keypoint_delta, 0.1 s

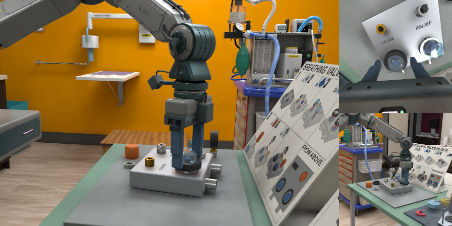R 42 213 622, 0 100 0, 53 0 85, 70. Base. Camera 290, 1 20 98, 100 -3 0

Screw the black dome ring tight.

R500493499518499491480499509 B500500500
